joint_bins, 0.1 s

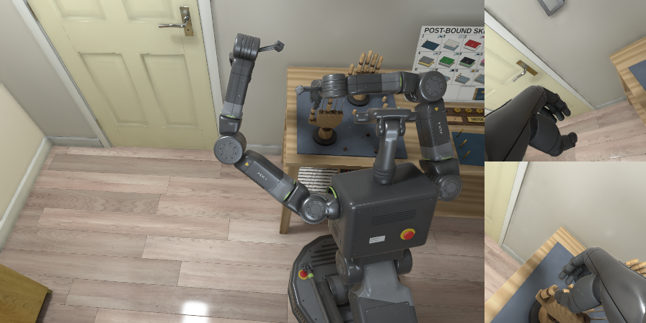R joints 155 -3 -86 83 -87 98 -89, 492 115 985, 5 0 -100, 99 -12 5, 18, tips 15 32 125, 21 67 127, 4 63 127, -13 74 122, -28 76 110. L joints 150 48 -70 70 83 -109 21, 567 353 1101, 0 0 -100, -100 0 0, 29, tips 15 -25 124, 21 -69 125, 4 -69 125, -12 -70 122, -28 -72 109. Torso joints 64. Base. Camera -347 490 1917, 56 -6 -83, -16 -99 -4

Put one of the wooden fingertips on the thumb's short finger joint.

126 126 123 118 126 130 127 81 128 128 128 128 128 128 128 127 128 128 127 128 128 128 128 128 128 128 128 128 128 128 77 128 128 128 128 128 128 128 128 128 128 128 128 128 128 128 128 128 128 128
